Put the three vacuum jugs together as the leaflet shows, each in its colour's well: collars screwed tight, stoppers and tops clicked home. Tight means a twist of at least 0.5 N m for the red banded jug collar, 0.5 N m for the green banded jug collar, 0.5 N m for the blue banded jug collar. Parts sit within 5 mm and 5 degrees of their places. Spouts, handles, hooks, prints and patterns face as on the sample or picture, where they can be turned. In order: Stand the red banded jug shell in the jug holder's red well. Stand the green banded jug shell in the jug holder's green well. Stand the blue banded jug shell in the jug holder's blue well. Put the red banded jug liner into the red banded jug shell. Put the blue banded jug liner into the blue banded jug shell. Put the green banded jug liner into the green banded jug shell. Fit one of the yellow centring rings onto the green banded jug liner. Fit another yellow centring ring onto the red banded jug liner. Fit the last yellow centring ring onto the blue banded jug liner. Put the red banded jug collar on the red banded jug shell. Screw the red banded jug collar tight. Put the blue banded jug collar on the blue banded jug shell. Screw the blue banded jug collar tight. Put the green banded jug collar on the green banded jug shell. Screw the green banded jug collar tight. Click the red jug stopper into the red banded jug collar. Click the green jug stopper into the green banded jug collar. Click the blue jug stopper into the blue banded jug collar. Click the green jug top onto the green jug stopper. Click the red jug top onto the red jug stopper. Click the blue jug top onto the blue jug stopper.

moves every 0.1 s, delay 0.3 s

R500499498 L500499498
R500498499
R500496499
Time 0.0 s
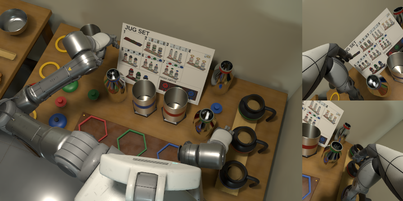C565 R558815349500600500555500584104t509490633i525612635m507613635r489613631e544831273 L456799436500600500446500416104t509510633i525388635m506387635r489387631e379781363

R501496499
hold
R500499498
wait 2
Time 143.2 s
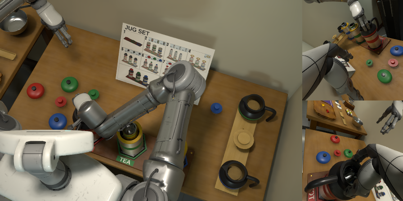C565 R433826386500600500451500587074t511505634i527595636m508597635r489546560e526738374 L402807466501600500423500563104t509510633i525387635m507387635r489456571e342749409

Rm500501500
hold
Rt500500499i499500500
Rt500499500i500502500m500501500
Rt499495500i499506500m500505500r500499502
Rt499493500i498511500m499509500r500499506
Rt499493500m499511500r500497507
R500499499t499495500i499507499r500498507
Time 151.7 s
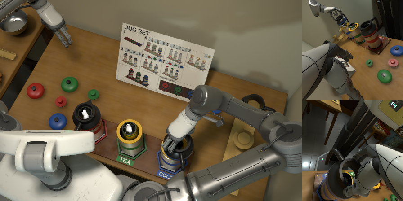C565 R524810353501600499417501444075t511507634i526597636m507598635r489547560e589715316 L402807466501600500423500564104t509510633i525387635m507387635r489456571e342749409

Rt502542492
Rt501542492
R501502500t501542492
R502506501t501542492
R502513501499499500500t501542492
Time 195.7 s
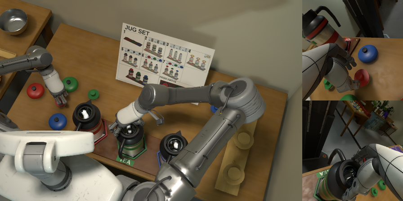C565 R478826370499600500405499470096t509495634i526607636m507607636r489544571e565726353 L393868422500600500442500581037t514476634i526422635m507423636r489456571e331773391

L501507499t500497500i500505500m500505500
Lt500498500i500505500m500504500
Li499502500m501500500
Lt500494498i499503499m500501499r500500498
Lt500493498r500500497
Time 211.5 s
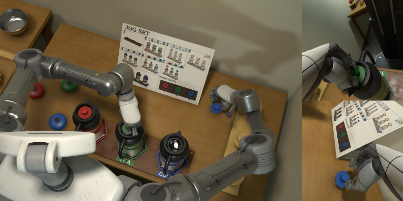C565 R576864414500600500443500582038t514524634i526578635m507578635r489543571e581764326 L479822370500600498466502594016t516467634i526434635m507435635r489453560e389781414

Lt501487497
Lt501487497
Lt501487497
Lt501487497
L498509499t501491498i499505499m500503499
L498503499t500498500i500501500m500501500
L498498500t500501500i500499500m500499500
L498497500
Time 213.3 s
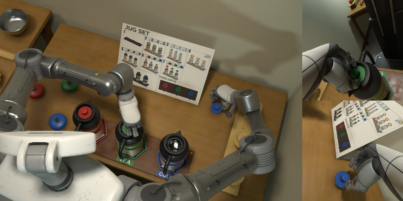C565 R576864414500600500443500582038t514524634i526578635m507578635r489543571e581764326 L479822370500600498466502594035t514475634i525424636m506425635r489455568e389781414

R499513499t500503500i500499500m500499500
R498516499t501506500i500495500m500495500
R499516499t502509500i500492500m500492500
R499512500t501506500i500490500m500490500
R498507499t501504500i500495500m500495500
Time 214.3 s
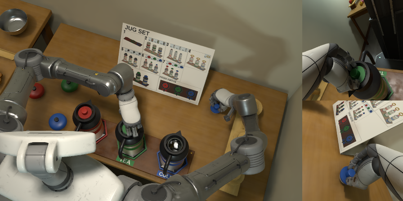C565 R576873414500600500443500582018t516533634i526567636m507567635r489543571e576773327 L479822370500600498466502594035t514475634i525424636m507424636r489457571e389781414

Rt501512496i499493498m500495498r500500497
R498498499t501512497m500494498r500500497 Lt500501501i500498500m499498500
R498494498t500512497i499492498r500500497 L498495500t499505500i500495500m499494499
R497487497t500512497r500501497 L497489501t499508500i500492500m499489499
R494477493500498500500t500513496m500495498r500501497 L492484506t498510500i500490500m500488500
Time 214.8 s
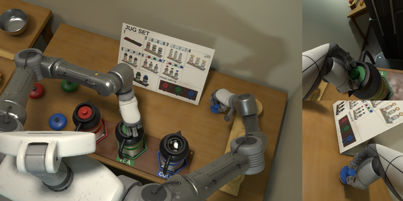C565 R576874414500600500443500582016t516535634i526567635m506566635r489543566e576773327 L479822370500600498466502594036t514475634i525423636m507424636r489457571e389781414

R490469488500496500500t500513496i498493498r500501497 L485482513t498510500i500490500m500490500
R485462482500494500500t500513496 L476482521t498511500i500489500m500491500
R480458478499492500500t500513496r500501498e518457489 L468485528t498511500i500489500m500491500
R475455473499490500500t500513496e517456486 L460492536t498511500i500489500m500490501
R472453469499488501500t500513496r499502499e514455485 L455499541t498511499i500490499m500489500
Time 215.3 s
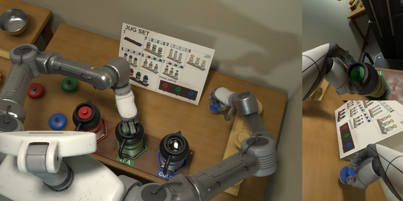C565 R572862410500600501439500579016t516534634i526567635m507566635r489545562e584760322 L473814376500600498466502594065t512489634i525408636m506408635r489457571e383775416

R470453466500487501500t500513496 L454502543t499508500i500492500m500491500
R470453466500487501500t500513496r500501500 L453503543t499505500
R470454464499487501500t500513496 L453505544
R470454465499487501500t500513496 L454506544
R470454465499487501500t500513496 L456511542
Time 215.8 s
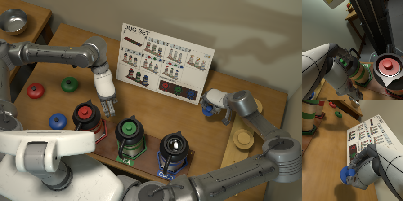C565 R558838394501600501424500565016t516535634i525567635m507566635r489547560e592736312 L451813397500600497466503594096t510505634i525393636m506393635r489457571e359765413

R470455465498486501500t500513496 L459516539501500500500
R469461464498486501500t499513496 L462526535
R467469462499486501500t499513496 L464534534
R467480461499485501500t499513496 L467542531
R468489462499485501500t499513496 L470547528
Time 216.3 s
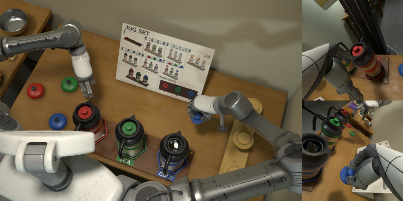C565 R543815377500600501411500545016t516535634i525567635m507566635r489547560e594716302 L429820419501600497466503594097t509505634i525393636m506392635r489457571e346762408

R470499465499487500500t499513496 L471549527
R473504469499489500500t499513496 L470550527
R480505477499491501500t499513496 L471549527e513518501
R488504484499494501500t499513496 L472548526502500501500e516518502
R494502491t499513496 L476542522e518517502
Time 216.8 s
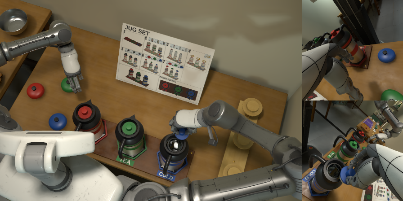C565 R527811358500600501403500523016t516535634i525567635m507566635r489547560e593711299 L413844434501600497466503594097t509505634i525393636m506392635r489457571e346770405

Rt499513496 L480534518
Rt498513496 L486524512
Rt498513496 L492516507
Rt498512496 L496508502
Rt498512496
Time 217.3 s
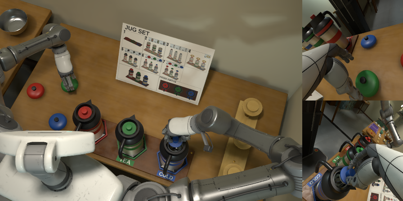C565 R523812354500600500402499518016t516535634i525567635m507566635r489547560e593712299 L401864446501600498465503594097t509505634i525393636m506392635r489457571e354778406

Rt498513496
Rt498513496 L500499499
Rt498513496
Rt498513496
R500500499t498512496 L501499499
Rt498512496
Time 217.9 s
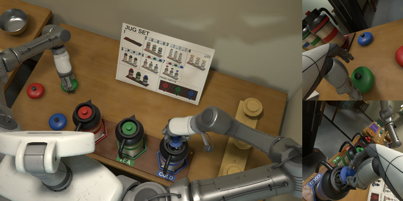C565 R523812354499600500402499518016t516534634i525567635m507566635r489547560e593712299 L400866447500600498466502594097t509505634i525393636m506392635r489457571e355778406

Rt498512496 L501499499
Rt497513496
Rt497513496
Rt497512496
R500501498t497512496
R500503497499500500500t497512496
R501506497499500501500t497512497
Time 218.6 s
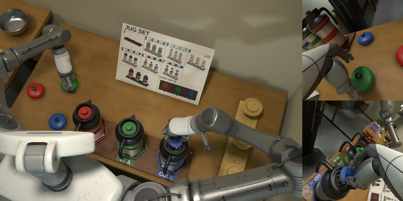C565 R523812354499600500402499518016t516534634i525567635m507566635r489547560e593713299 L400866447500600498466502594097t509505634i525393636m506392635r489457571e355779406

R501511498t497512497
R500514498t497513497
R499513498t497513496
R499510499t497513496
R500509499t497513496
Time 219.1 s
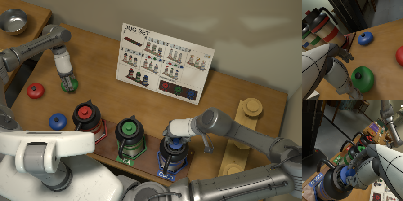C565 R524817354498600499402499518016t516534634i525567635m507566635r489547560e594716300 L400866447500600498466502594097t509505634i525393636m506392635r489457571e355779406

R500508499t496512496
R500508499t496512496
R500508499t496512496
R500508499t496512496
R500510499t496512497m500496499
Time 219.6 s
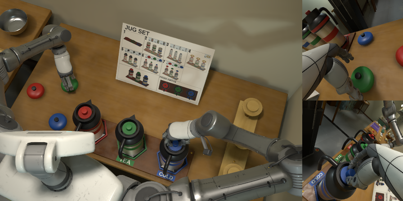C565 R524822354498600499402499518016t516534634i525567635m507566635r489547560e594720302 L400866447500600498466502594097t509505634i525393636m506392635r489457571e355779406

R501511499t501514496i499494498m500495498
R501511499t501514496
Rt501514496
Rt501514496
R501511498t501514496
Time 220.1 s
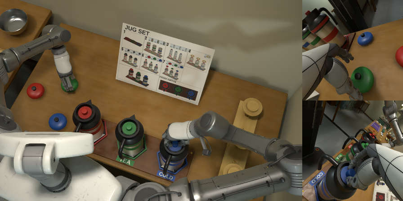C565 R523823354499600499402499518016t516534633i525567635m507566634r489547560e594720303 L400866446500600499466501594097t509505634i525393636m506392635r489457571e356779406

Rt501514497
R501508498500500501500t501508498i500496499m500497499
R501502498t500501500i500499500m500499500
R501498499t500499500i500501500m500501500
R500497498
Rt500499500i500501500m500501500
Rt500499500i500501500m500501500
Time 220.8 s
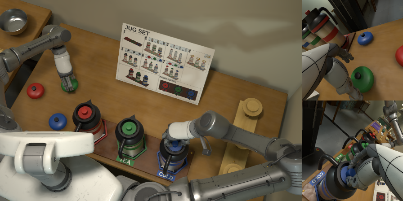C565 R524822354499600498402499518018t516533634i526568635m507567635r489547560e594720303 L400866447500600498466502594097t509505634i525393636m506392635r489457571e355779406

Rt499496500i500505500m500505500
Rt499494500i500506500m500508500r500498505
Ri500505500m500507500r500497507
Ri500503500r500497507
R500499499t500498500r500499506 L500500499
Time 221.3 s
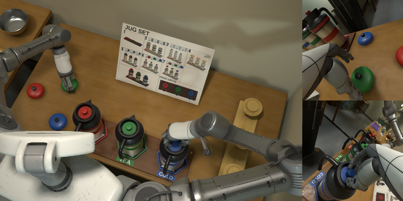C565 R524822353498600499402499518028t515529634i526573635m507572635r489546561e594720302 L400866447500600498466502594097t509505634i525393636m506392635r489457571e355779406

R500494500 L500502499
R502488503 L500506499
R505482509r500500501 L500513499
R509480518 L500519499t500499500i500501500m500502500
R515479529e496489510 L500522499t501496500i500504500m500505500
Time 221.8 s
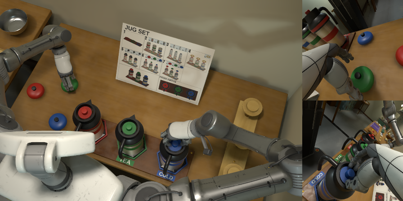C565 R524820354498600499402499518035t514525634i526576635m507576635r489544570e594718302 L400867447500600498466502594097t509505634i525393636m506392635r489457571e356779406

R519480538500500499500e494492517 L500521499t501493500i500507500m500508500
R522485544e494498521 L500515499t502491500i500509500m500510500
R524491547501500499500e493505526 L500509498t502490500i500510500m500511500
R526493550 L500503499t502490500i500510500m500511500
R525494550 L500501498t500492500i500501500m500503500
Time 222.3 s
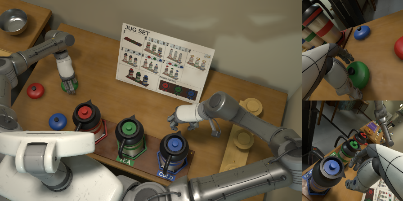C565 R532810371499600499402499518035t514525634i526576635m507576635r489544571e592714307 L400878447500600498466502594081t511498634i525400636m506401635r489457571e362785405

R522495544 Lt501474499i499507500m500510498r500500497
R517496536501500499500 L500501499500500499500t503457495i499516500m500517497
R512497524 Lt503455493i498519500m500520497r500500497
R507498514 Lt504454492i498522499m500523496r500500497
R503499505 Lt503455491i498522498r500500497
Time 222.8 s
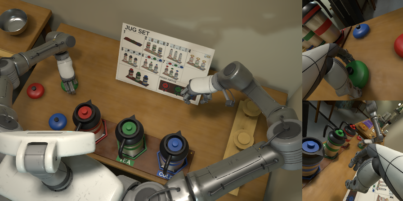C565 R545807395499600499402499518035t514525634i526576635m507576635r489544571e588718320 L400878447501600498466502594075t511495634i526404636m506404635r490457569e363785405

Lt503455491m500524495r500500497
Lt503455491r500499497
Lt503455492r500499497
L499499498t503455492r500499497
R500499499 L500495497t503455492m499524496
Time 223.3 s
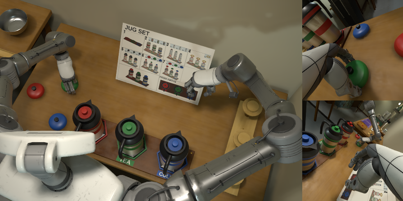C565 R547807399500600500402500518035t514525634i526576635m507576635r489544571e587719323 L400878447501600499466502594074t511494634i526404636m507404635r490456564e363785405

L503488495t504455492r500499498
L507476492500499500500t504455492
L511466487t504455492r499498499
L516456482500498500500t504455492e478480501
L521450478t504455492e479477502
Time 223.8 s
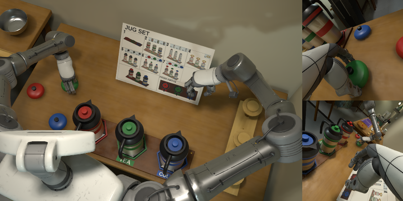C565 R547807399500600500402500518035t514525634i526576635m507576635r489544571e587719323 L402874445501600499465502594074t511494634i526404636m506404635r489455561e358783405

L526445474499497500500t504455492
L529444471499497499500t504455492
L529445471499497499500t504455492
L529447471499497499500t504455492
L528448471499497500500t504455492
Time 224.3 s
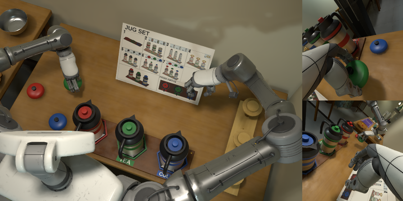C565 R547807399500600500402500518035t514525634i526576635m507576635r489544571e587719323 L413848434500600499462501592074t511494634i526404636m506404635r489453560e345771404

L528449472499497500500t504455492e501481508
L529453470499497499500t504455492
L532458468499497499500t504455492
L535467465499497499500t504455492
L538477462499496499500t504455492
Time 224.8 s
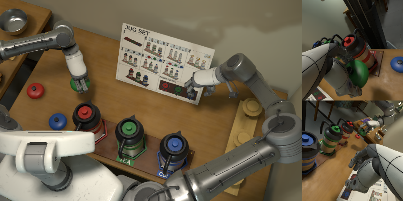C565 R547807399500600500402500518035t514525634i526576635m507576635r489544571e587719323 L428822419501600500457500590074t511494634i526404636m506404635r489453560e343762406

L542486458499496500500t504455492
L545493455499496500500t504455492
L548496453499495499500t504455492
L549498451499495499500t504455492
L547500452500496499500t504455492
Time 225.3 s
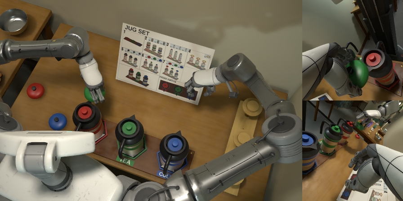C565 R547807399500600500402500518035t514525634i526576635m507576635r489544571e587719323 L448812399500600499451501587074t511494634i526404636m506404635r489453560e353764411

L543502455500496498500t504455492
L536503463500496498500t504455492
L529504470500497499500t504455492i497522499
L520504479500498499500t504455492
L511503487t504455491
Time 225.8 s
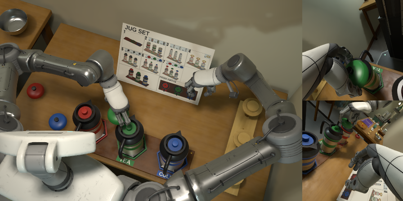C565 R547807399500600500402500518035t514525634i526576635m507576635r489544571e587719323 L472812376501600499444501583074t511494634i526404636m506404635r489453560e375775414

L504502494t504455491
Lt503455491
Lt503455491
Lt503455491
Lt503455491
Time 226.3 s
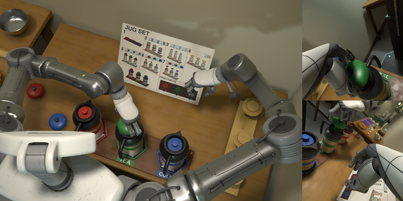C565 R547807399500600500402500518035t514525634i526576635m507576635r489544571e587719323 L478814370501600499443501582074t511494634i526404636m506404635r489453560e382779414

Lt503456491
Lt503456491
Lt503456491
Lt503455491
Lt503455492m501524496
Lt503456492
Lt503455491
L498501499t503455491
L498504499t503455491
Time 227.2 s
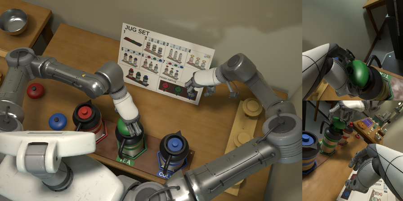C565 R547807399500600500402500518035t514525634i526576635m507576635r489544571e587719323 L478814370502600499443502582074t511494634i526404636m507404635r489453560e382779414

L499508499501500501500t503455491
L500511499t503455491
L499512499t503455491
L499511499t503455491
L499508499t503455491
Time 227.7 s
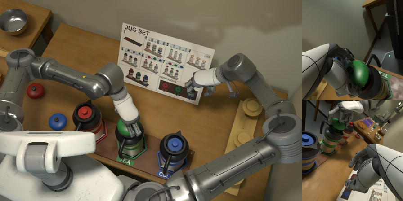C565 R547807399500600500402500518035t514525634i526576635m507576635r489544571e587719323 L478817370500600500443500582074t511494634i526404636m507404635r489453560e382781413

L499507499t503455491
L499507499t503455491
L498508499t503455491
L498510500t503455492
L498511500t504455492i498522499m499523496
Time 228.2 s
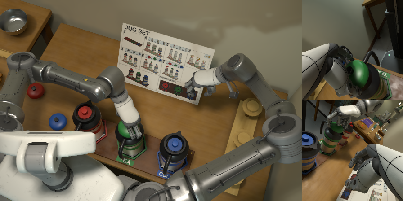C565 R547807399500600500402500518035t514525634i526576635m507576635r489544571e587719323 L478821370501600500443501582074t511494634i526404636m507404635r489453560e382783412

L498511500t504455492
Lt504455492
Lt504455492
Lt504455492
Lt503457493i498520499m500522497
L498506500t501479499i499510500m500511499
L498500500t500501500i500500501m500501500
L498498500i500499500m500499500
L498498499
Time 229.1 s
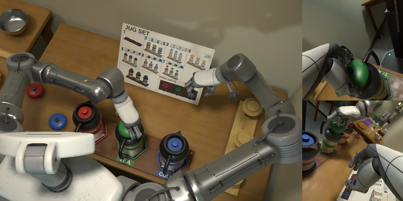C565 R547807399500600500402500518035t514525634i526576635m507576635r489544571e587719323 L478822370502600500443501582074t511494634i526404636m507404635r489453560e381783411

Lt500499500i500499500
Lt500501500m500499500
Lt499505499i500495500m500495500r500501501
Lt499508499i499492499m500491500r500502505
Lt499508500i499492500m500490500r501503507
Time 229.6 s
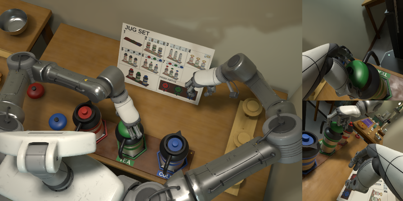C565 R547807399500600500402500518035t514525634i526576635m507576635r489544571e587719323 L478821370501600500443501582079t511497634i526401636m507402635r489453560e381783412

Li499493500m500495500r501502507
L499499500t500501500i500498500m500499500r500501506
L498495500t500499500i500501500m500502500
L496489501i500501500m500501500
L490482504500501500500i500501499r500500501
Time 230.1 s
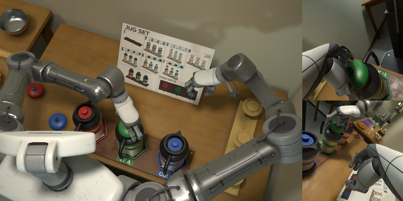C565 R547807399500600500402500518035t514525634i526576635m507576635r489544571e587719323 L478821370501600500443500582099t509506633i526390636m507392635r489457568e381783412

L484477508500503500500
L474476513500505500500i500501500
L465477518500507500500
L456484524500508500500
L450493528499509500500
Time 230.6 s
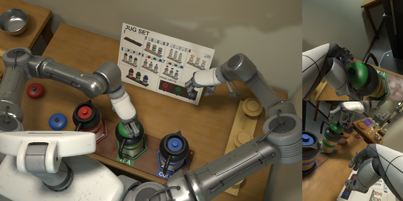C565 R547807399500600500402500518035t514525634i526576635m507576635r489544571e587719323 L473813373501600500445500584096t510505633i525393635m507393635r489457571e376775415

L447501529499510501500
L448505529500510501500
L448508530500510501500
L446510530500510501500
L445512531500510501500
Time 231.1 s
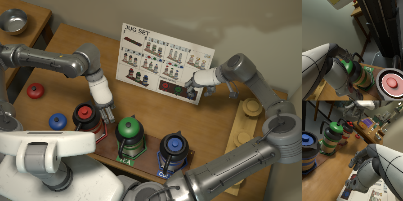C565 R547807399500600500402500518035t514525634i526576635m507576635r489544571e587719323 L449809386502600500459501591096t510505633i525393636m507393635r489457571e352763411

L446515530500510501500
L449520528500510501500
L453525526500510502500
L455530525501509502500
L455534525501508501500
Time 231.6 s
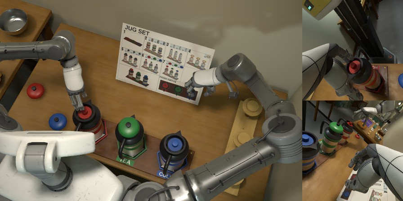C565 R547807399500600500402500518035t514525634i526576635m507576635r489544571e587719323 L422815403502600499476502597096t510505633i525393636m507393635r489457571e335755403

L454538525501508501500
L454539525501509501500
L457538523500509501500
L459537522501508501500
L458538522501508501500e505512500
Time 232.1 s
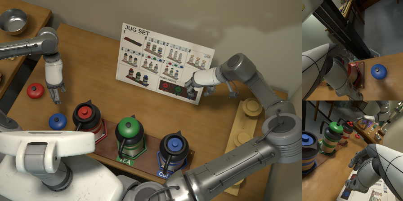C565 R547807399500600500402500518035t514525634i526576635m507576635r489544571e587719323 L398832416501600499491501600096t510505633i525393636m507393635r489457571e330758397

L456539523501509501500
L456538524501509501500
L458537523501508501500
L464532518501507501500
L472525514501505502500
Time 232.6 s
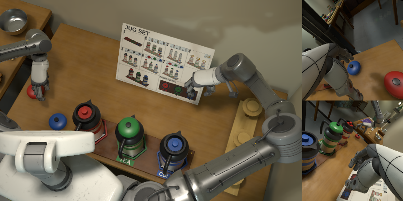C565 R547807399500600500402500518035t514525634i526576635m507576635r489544571e587719323 L376852429501600498506502600096t510505633i525393636m507393635r489457571e332764396

L480517509501504502500
L487511505501503501500
L493505502
hold
hold
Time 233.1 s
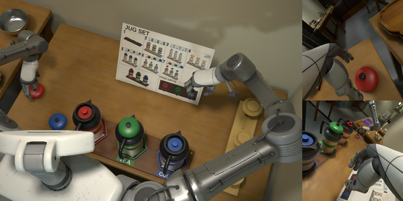C565 R547807399500600500402500518035t514525634i526576635m507576635r489544571e587718323 L361865438501600498516502599096t510505633i525393636m507393635r489457571e336771397

hold
hold
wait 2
L501499498
hold
hold
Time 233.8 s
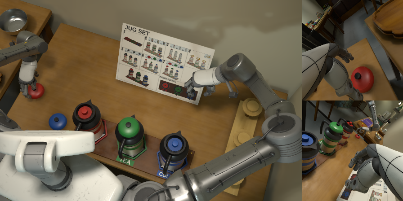C565 R547807399500600500402500518035t514525634i526576635m507576635r489544571e587719323 L360866438500600498517502599096t510505633i525393636m507393635r489457571e336771397

hold
L500502499
L501506499
L501512499501501501500
L500517499t501497500i500501500m500502500
L500520499t501493500i500505500m500506500
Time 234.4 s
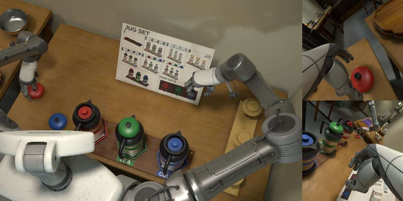C565 R547807399500600500402500518035t514525634i526576635m507576635r489544571e587719323 L360867438500600498517502599096t510505633i525393636m507393635r489457571e337772397

L501520499t501491501i500508500m500509501
L500515499t502490501i500510500m500510501
L500509499t502489500i500510500m500510500
L500504499t500498500i500510500m500499500
Lt500494500i500502500m500504499
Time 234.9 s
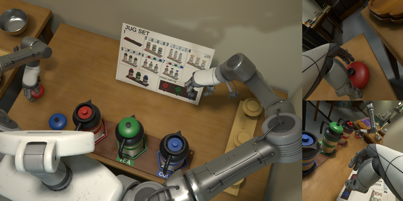C565 R547807399500600500402500518035t514525634i526576635m507576635r489544571e587718323 L360877438499600499518501598078t511496634i525402636m507402636r489457571e342778398

Lt501476499i499510500m500512498r500499497
Lt503459495i498517500m500520497r500500497
Lt503455492i498521499m500521497r500500497
Lt504455491i498524498m500524496r500500497
L500500498t503455491r500500497
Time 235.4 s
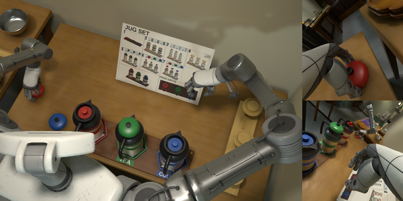C565 R547807399500600500402500518035t514525634i526576635m507576635r489544571e587719323 L360878438499600499518501598074t511494634i526404635m506403635r489456569e343779398

L501495497t503456491r500500497
L503488496500499500500t503456491r500499497
L508476493500497500500t503455491r500499497
L515466489500495499500t503455491r500499497
L523458483500493499500t503455491e482476499
